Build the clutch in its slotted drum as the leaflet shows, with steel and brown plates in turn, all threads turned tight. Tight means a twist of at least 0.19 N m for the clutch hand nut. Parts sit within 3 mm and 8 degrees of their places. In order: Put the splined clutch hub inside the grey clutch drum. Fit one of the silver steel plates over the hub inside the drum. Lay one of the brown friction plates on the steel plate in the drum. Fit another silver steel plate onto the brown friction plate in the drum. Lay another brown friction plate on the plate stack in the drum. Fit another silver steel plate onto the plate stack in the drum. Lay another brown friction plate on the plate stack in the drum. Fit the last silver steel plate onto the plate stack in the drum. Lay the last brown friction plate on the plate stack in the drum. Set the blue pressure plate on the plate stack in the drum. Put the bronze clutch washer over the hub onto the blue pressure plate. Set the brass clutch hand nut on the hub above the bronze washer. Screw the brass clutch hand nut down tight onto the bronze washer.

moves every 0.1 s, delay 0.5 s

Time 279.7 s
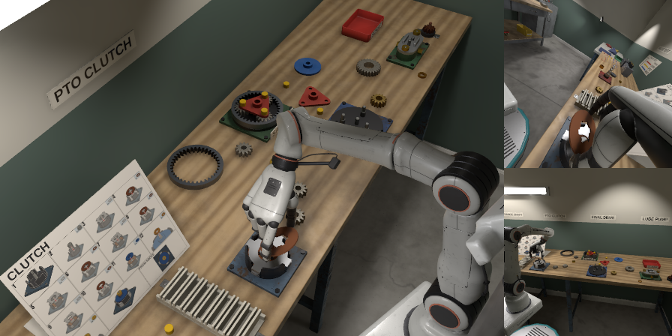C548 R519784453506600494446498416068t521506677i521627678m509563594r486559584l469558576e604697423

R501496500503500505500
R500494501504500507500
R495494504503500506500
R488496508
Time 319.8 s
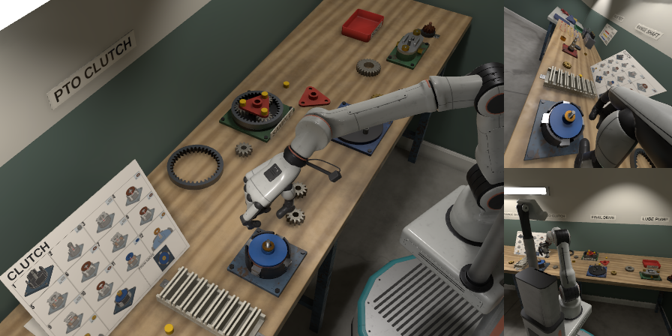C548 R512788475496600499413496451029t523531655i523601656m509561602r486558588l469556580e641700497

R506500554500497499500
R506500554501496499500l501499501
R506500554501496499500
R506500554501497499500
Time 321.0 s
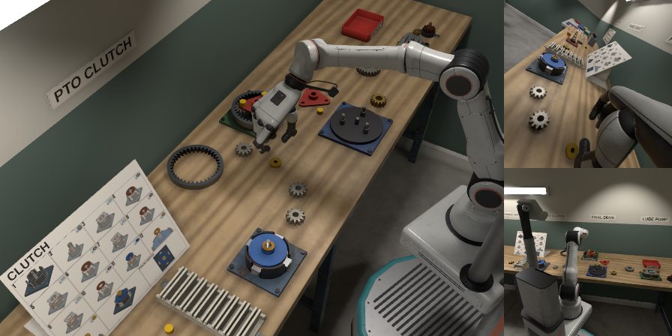C548 R520790545497600497423496437029t524531655i523601656m509562606r486557594l470555585e632706519

R502505500
hold
R501499499
hold
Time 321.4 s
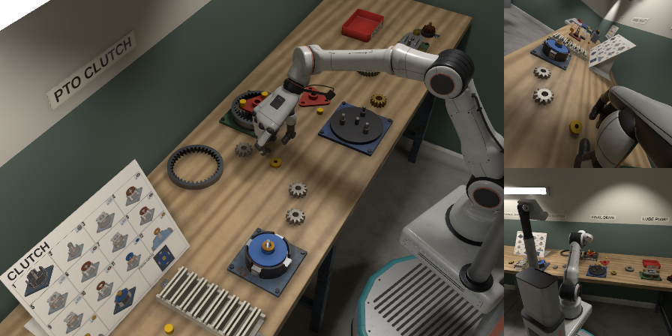C548 R521804554498600497424496436029t524531655i523601656m509562606r486557594l470555585e626711526

hold
hold
R500504492
R499510485500499500500
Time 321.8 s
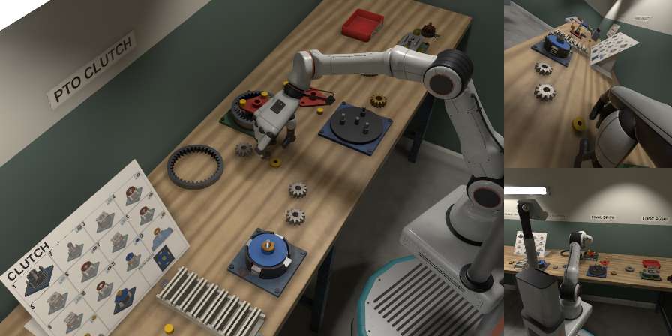C548 R521807554497600498424496436029t524531655i523601656m509562606r486557594l470555585e626711527

R499515485
R500517490
R500514496
R501510499
hold
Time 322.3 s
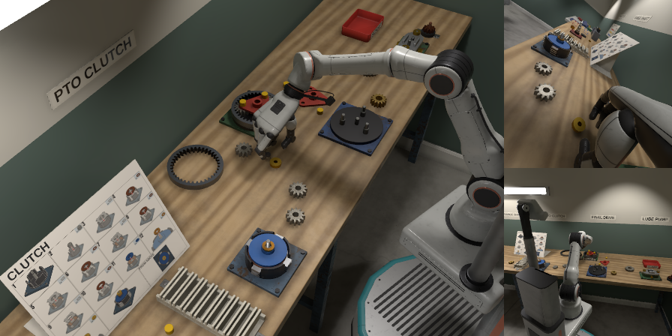C548 R521808553497600498423496436029t524531655i523601656m509562606r486557594l470555585e626711526

R502501500
R501501499
hold
Rt500500501
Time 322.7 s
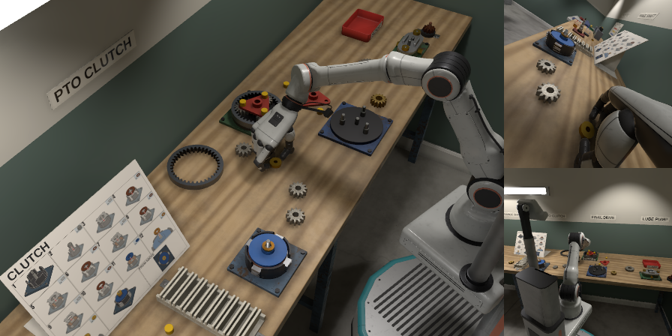C548 R520815548498600498424497435029t524531655i523601656m509562606r486557594l470555585e624712526

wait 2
Rt501508501i501495500
hold
Rt501507500i501495500
Rt500499500i500495500
Rt500497500i500495500
hold
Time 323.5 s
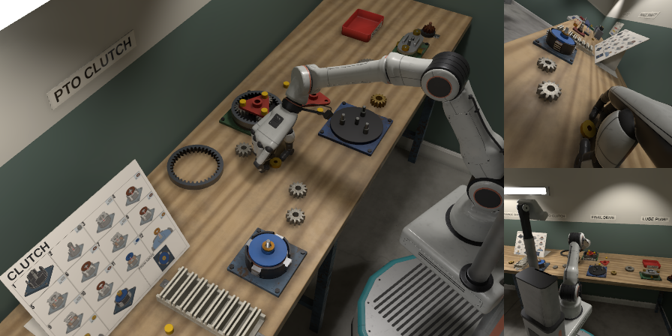C548 R520816548498600498424497435029t523531654i523601656m509562606r486557594l470555585e623712526

Rt500499500i500500501
Rt501505499i501496498m500500498r500500499l501501498
Rt501511497i502491496m500499495r500500496l501501496
Rt501515496i502486494
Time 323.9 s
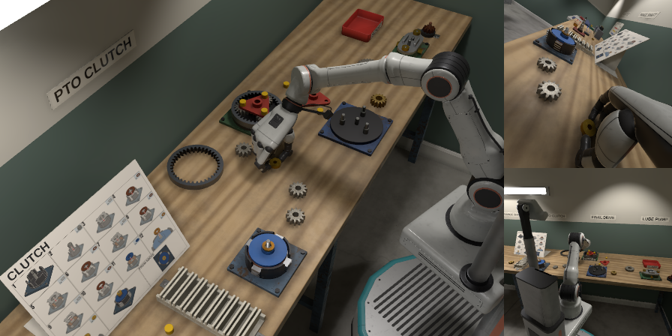C548 R520816548498600498424497435020t524538654i524595656m509562606r486557594l470555585e623712526

Rm500500495r500500496l501501496
Rt501514496i502487495m500500495r500500496l501501496
R501499500r500501496
R501498500i502487495m500500496r500501496l500501497
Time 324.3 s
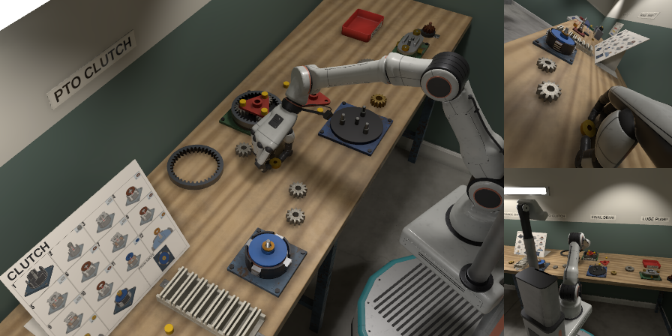C548 R520816548497600498424497435018t524537654i525592656m509562604r486557593l470556584e623712526

R501492500m500500496r500501496l500501497
R501484500
R502473500m500500496r500501496l500501497
R502463500
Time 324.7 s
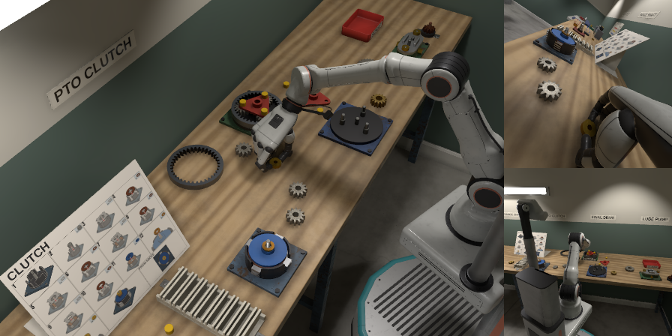C548 R520816548498600498424497435016t524539653i525591655m509561598r486557587l470557578e623712526

R501454498m500501497r499501497l500501498
R500451494500499500500
R499459482500496500500m500502498r499502499
R496473466500492499500
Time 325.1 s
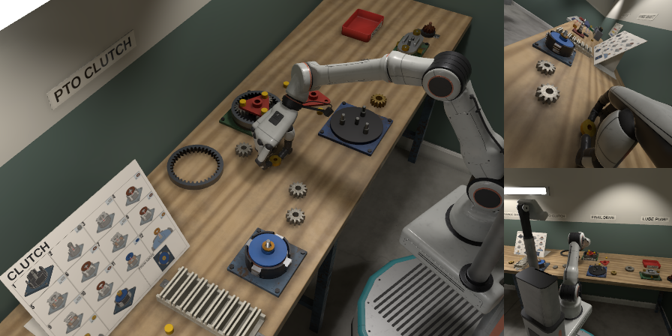C548 R520812548497600498424496435016t524539654i525591656m509561593r486558583l470558575e624712525

R494486454500490499500
R494494450500489500500
R495497448499489500500
R495499448499489500500
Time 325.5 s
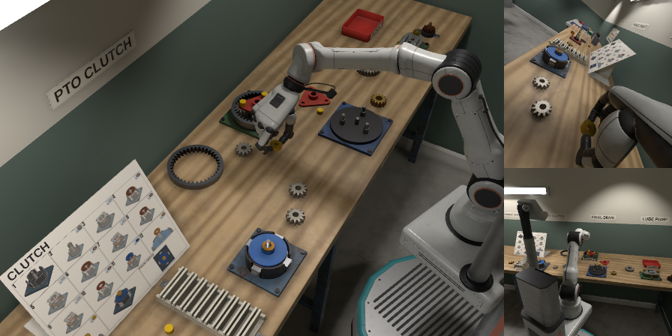C548 R519793546497600498425496434016t524539654i525591656m509562590r486559580l469559573e629708522

R495499450499489500500
R495499449499488500500
R494499449499489501500
R494499449499489501500
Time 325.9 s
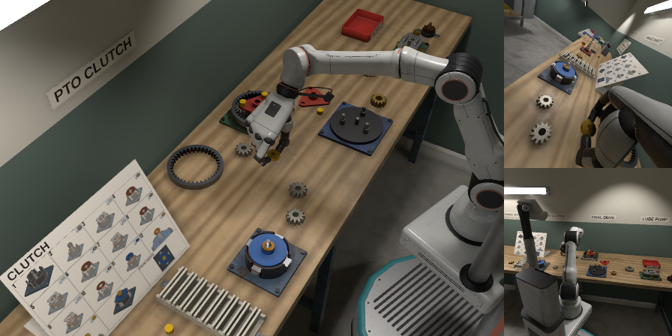C548 R516788527498600498436497423017t524539654i525591656m509564589r485560580l469559573e628707517

R495498450499489500500
R494499450499489500500
R494499450499489500500
R495499449499489501500
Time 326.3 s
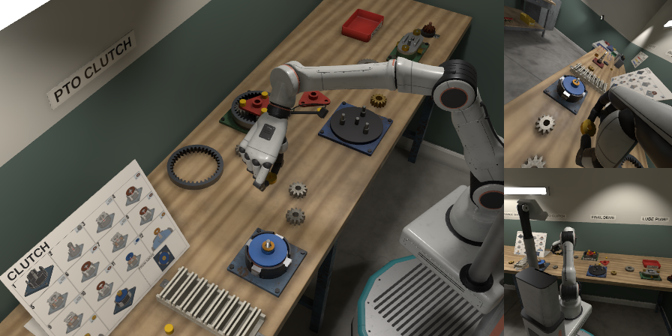C548 R513788504499600498450497413017t524539654i525591656m509564589r485560580l469559573e624708511

R495499450499489501500
R495499451499490500500
R495499458499491500500
R497499468499493501500
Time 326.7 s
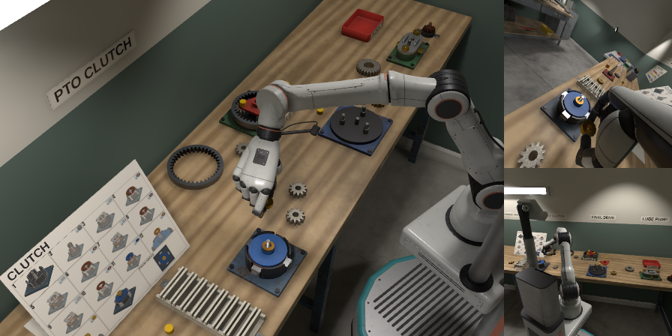C548 R510788482499600497466497406017t524539654i525591656m509564589r485560580l469559573e619711505

R498499479499496501500
R500498491
R501498497499499500500
R501499500
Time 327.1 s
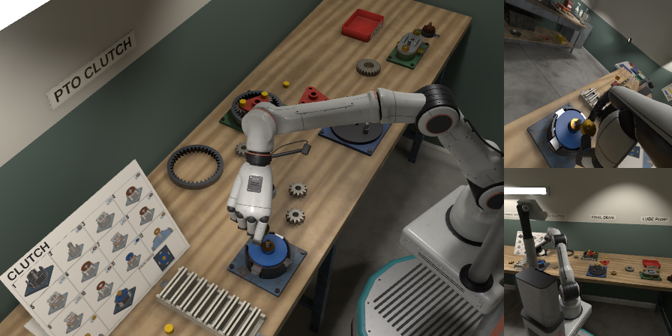C548 R506788460500600497481497402017t524539654i525591656m509564589r485560580l469559573e611716498

hold
hold
hold
R507500506
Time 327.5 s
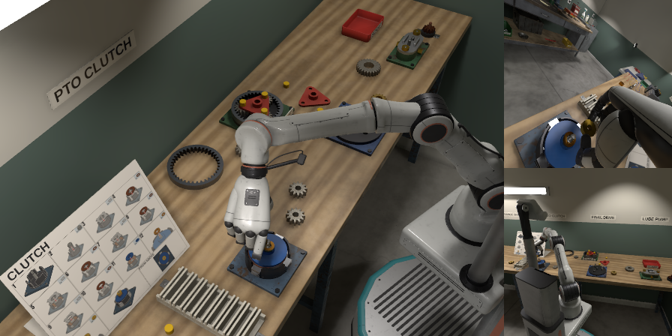C548 R505788453500600497487497401017t524539654i525591656m509564589r485560580l469559573e607719494

R512501511
R513501512
R512501510
R508503508501500499500
R504503504
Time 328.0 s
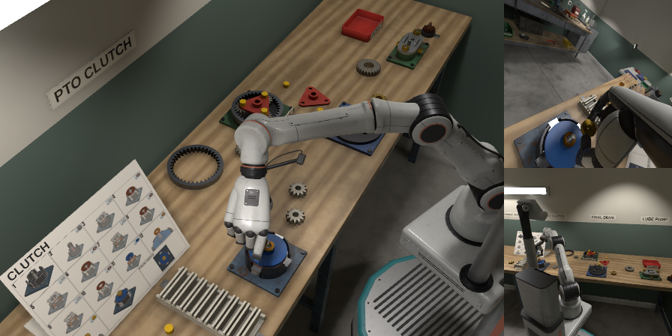C548 R505788453500600497487497401017t524539654i525591656m509564589r485560580l469559573e607720494

R502503500
R501502499
hold
R500501500
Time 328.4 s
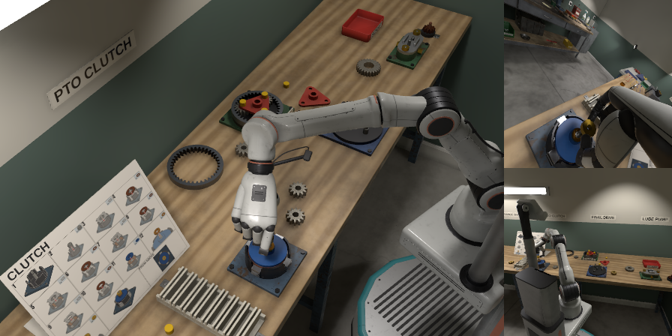C548 R510789457499600496487496401017t524539654i525591656m509564589r485560580l469559573e612716496

hold
R501501499
R501502500
R501503500
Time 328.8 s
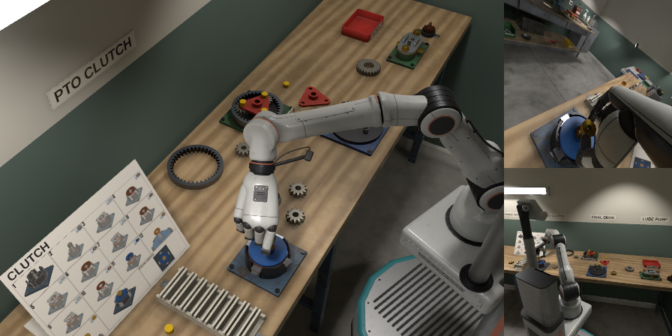C548 R511791458500600497487497401017t524539654i525591656m509564589r485560580l469559573e612716496

hold
hold
hold
hold
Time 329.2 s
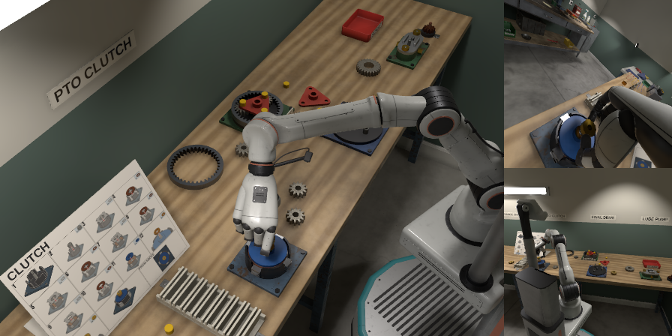C548 R510792458500600497487497401017t524539654i525591656m509564589r485560580l469559573e611716496

R501501501t502514495r500501499l500500499
R501503501
R501504500
R501503500
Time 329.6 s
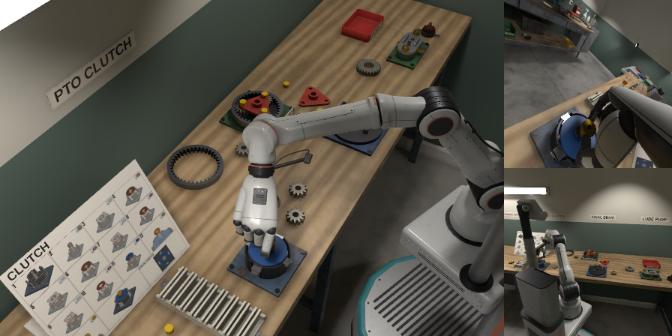C548 R510793458500600497487497401017t524539654i525591656m509564589r485560580l469559573e611716496

hold
R501500501500502500500
R501500501500510500500
R501500501500520501500
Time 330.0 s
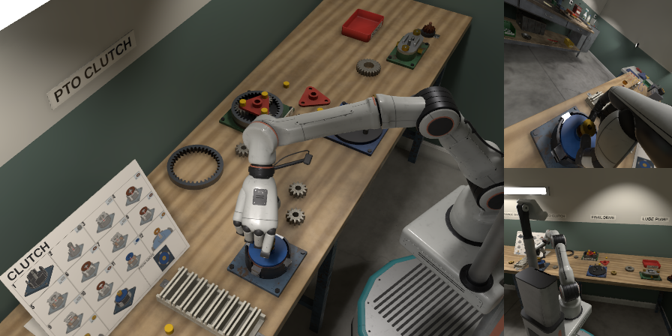C548 R510794458500600497487497401017t524540654i525591656m509564589r486561579l468559572e611716496

R501500501500530501500
R501500500500537501500
R501500500500536501500
R501500500501531502500
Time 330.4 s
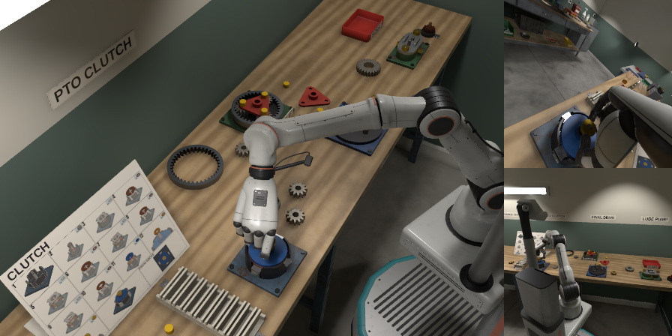C548 R510795458500600497484497401017t524540654i525591656m509564589r486561579l468559572e611716496

R501500500501529501500
R501500500501526501500
R501500500501523501500
R501500500501520501500
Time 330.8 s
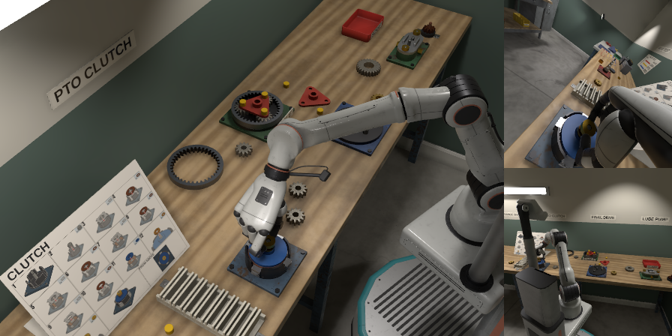C548 R510795458499600497441497419017t524539654i525591656m509564589r486561579l468559572e624707496

R501500500501519500500
R501500500502519500500
R501500500502520500500
R501500500501519500500
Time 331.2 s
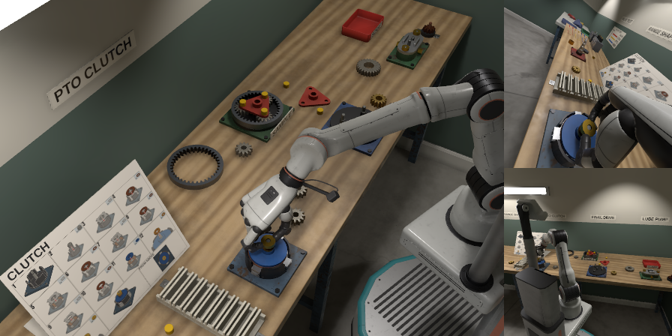C548 R511795458497600498413496451017t524539654i525591656m509564589r486561579l468559572e635702494

R501500500501519500500
R500500500502520500500
R500500501502520500500
R500500501502520500500
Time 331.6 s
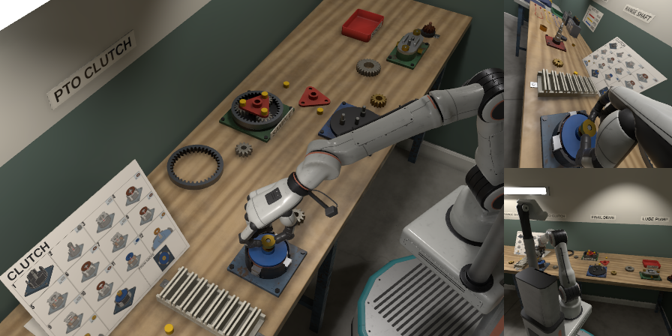C548 R511795458497600498402496478017t524539653i525591656m509564589r486561579l468559572e640700492

R500500500502520500500
R500500500501513500500
R500500501501505500500
hold
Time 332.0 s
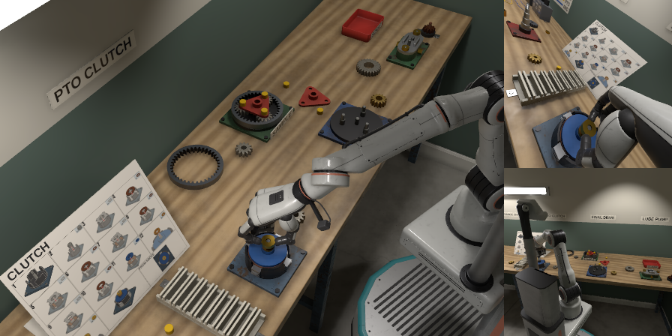C548 R511795458497600499400497508017t523539654i525591655m509564589r486561579l468559572e641700490

hold
hold
Rt502511497i502491497
R499499501t500503499i500497499
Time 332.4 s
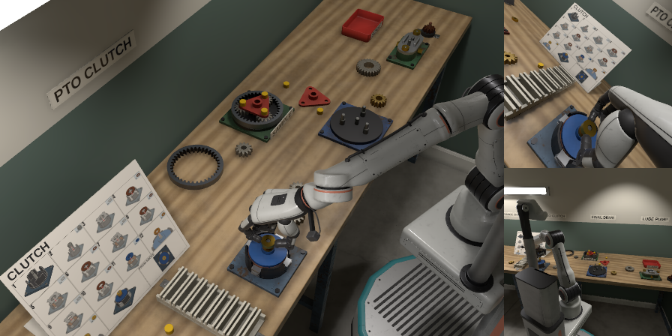C548 R511795458496600500405496530017t523539653i525591656m509564589r486561579l468559572e639701488

Rt500499500i500501500
R500498501t500499500
R500495501t500499500i500502500
R500491500t500498500i500502500
R501489500t499494502i499508500m500499503r500499502l500499502
R501489501t501489511i497512509m500499508r500498506l501498505
R501489501499500497500t498488517i497516519m500499508r500498505l502496506
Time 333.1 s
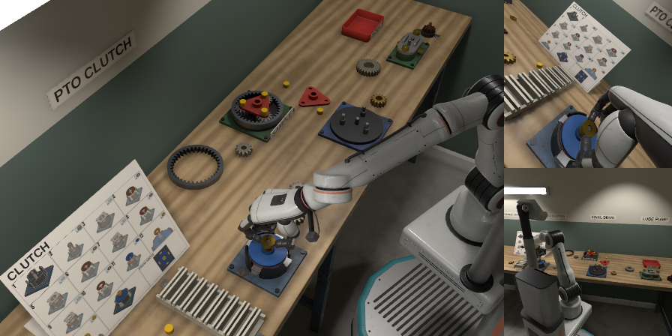C548 R511795458496600501405496530020t523537654i525591656m509564589r486561579l468559572e639701487

R501488500498500493500t503484519i499512519m500500509r500498509l501498507
R502488500498500491500t500488512i500508511m500500508r500500506
R502488500497500491500t500493505i500508504m500500507r500500505l501500504
R502488499497500490500t498497501r500500503
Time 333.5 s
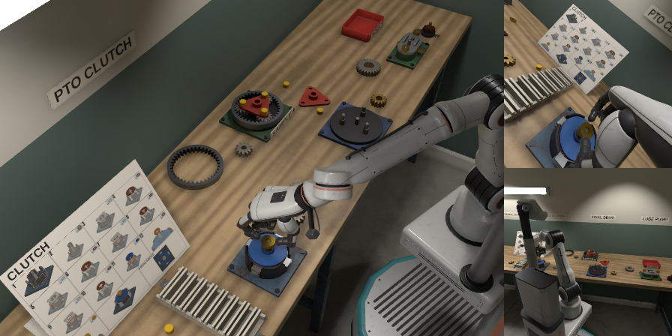C548 R511791458496600501405496530027t523532655i524597656m509563590r486560580l468559573e640701487

R502489499497500489500t501500500m500500502l501500502
R502490499496500488500t501500500r500499502l500500503
R503492500496500488500t499500500r500499502
R503494499496500489500
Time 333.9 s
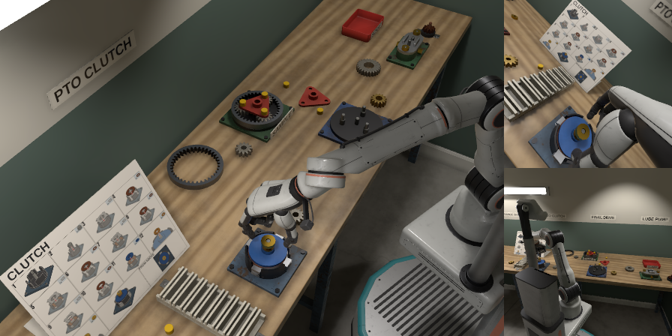C548 R512786458506600498405506530052t524514676i522613677m509562602r486558590l469556581e638701487

R503496499497500490500
R502501499498500493500l501500500
R502507500499500497500
R503509500499500498500
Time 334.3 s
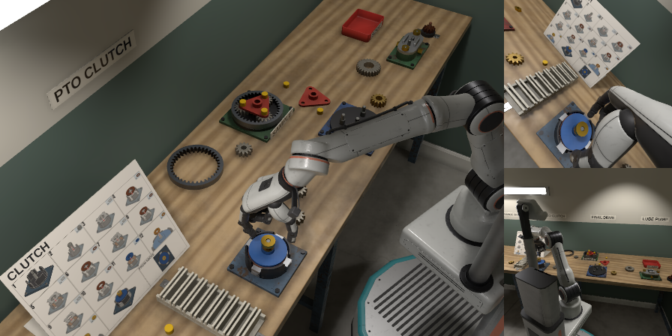C548 R513782457522597493407523530055t523514676i521619678m509562605r486558592l469556584e631704487

R504507501
R510504503
R518501506
R523499508
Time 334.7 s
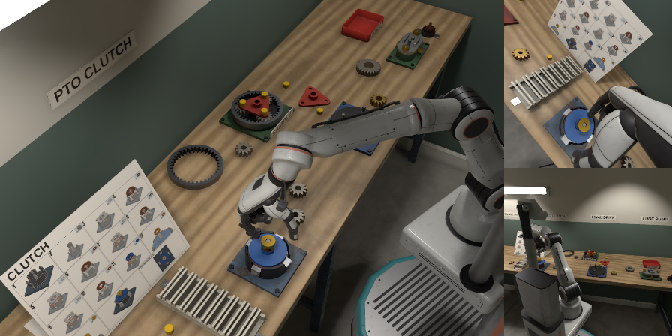C548 R515781456534593489411536529056t522513676i521619678m509562605r486557593l470555585e624708486

R524500507
R523501498i501490501
R521500489i502489501
R513500480i503489501
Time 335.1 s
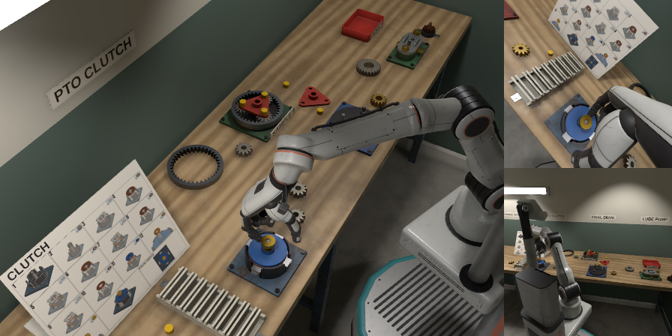C548 R517784457535593489411537528058t522513676i521623678m509562605r486557593l470555585e625708486

R504500476
R493501477
R486501483i501504500
R482501493i501506500
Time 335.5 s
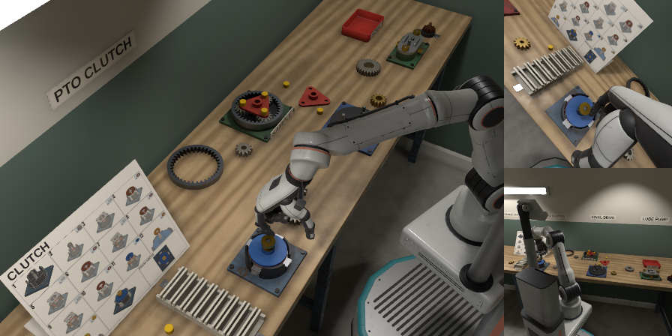C548 R526785459534593488412536529057t521513676i519622678m509562605r486557593l470555585e633703489

R481500503i500508500
R484499514i499509500
R490500522i498510500
R500500527i498510500
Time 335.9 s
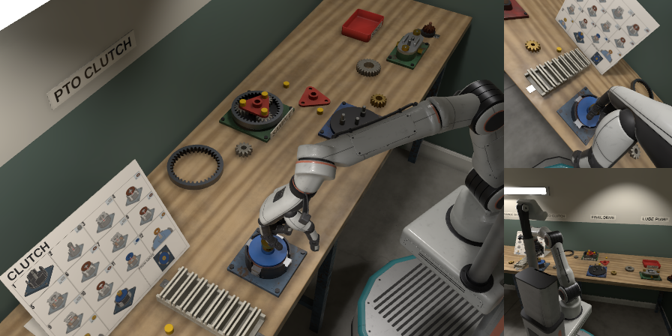C548 R526784449535593489412537529052t521513676i522611678m509562605r486557593l470555585e633703486

R510500529i496508499
R519501521i495495500
R524501507i496489500
R522500494i497487501
